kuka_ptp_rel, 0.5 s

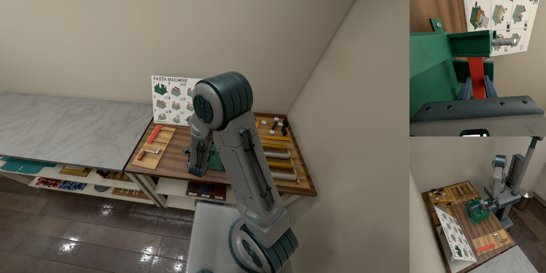R joints -41 33 7 142 -123 73 80, 478 197 85, 94 -14 -30, 30 1 95, 27. Torso joints 509. Base. Camera 0 161 657, 65 9 -75, 14 -99 0

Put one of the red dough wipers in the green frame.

PTP_REL {A1 -2.21, A2 5.94, A3 -1.15, A4 -0.10, A5 -0.98, A6 10.54, A7 6.59}
GRIP(0.1)
